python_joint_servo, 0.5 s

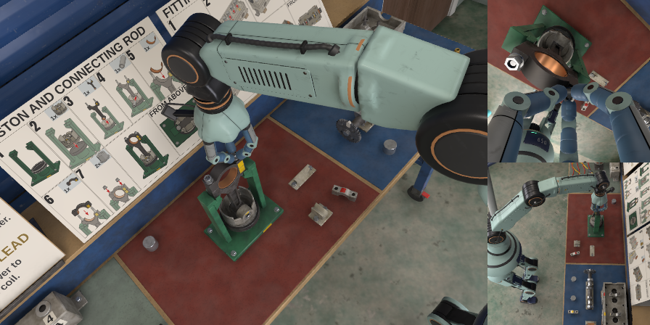R joints -16 31 60 -3 81 101, 567 153 266, 0 -1 -100, 9 -100 1, 7, tips 0 -11 146, 11 6 146, -10 6 147. Torso joints 274. Base. Camera 188 358 863, 48 -28 -83, -70 -70 -17
arm.servo_j([-0.273, 0.548, 1.043, -0.044, 1.418, 1.761])
arm.gripper.move(0.007)
arm.move_thumb(0.000, -0.011, 0.146)
arm.move_index(0.011, 0.006, 0.146)
arm.move_middle(-0.010, 0.006, 0.147)
torso.move(0.274)
base.move(0.000, 0.000, 0.000)

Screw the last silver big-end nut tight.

arm.servo_j([-0.273, 0.548, 1.041, -0.044, 1.421, 1.857])
arm.gripper.move(0.000)
arm.move_thumb(0.000, -0.003, 0.142)
arm.move_index(0.000, 0.001, 0.140)
arm.move_middle(0.001, -0.002, 0.141)
